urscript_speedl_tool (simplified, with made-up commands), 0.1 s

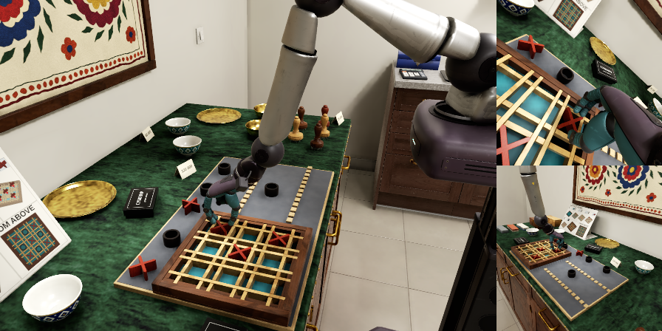R -70 570 806, 0 100 0, -95 0 32, 32, tips 16 24 124, 23 71 125, 7 72 125, -10 41 58, -22 40 53. Base. Camera 643, 0 46 89, 100 1 0

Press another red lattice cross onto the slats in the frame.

speedl(in_tool([0.008, -0.023, 0.059, 0.00, 0.00, 0.00]), a=5)
rq_move(166)
set_thumb([0.000, 0.000, 0.000])
set_index([0.000, 0.000, 0.000])
set_middle([0.000, 0.000, 0.000])
set_ring([0.000, 0.000, 0.000])
set_little([0.000, 0.000, 0.000])
set_base([0.000, 0.000, 0.00])
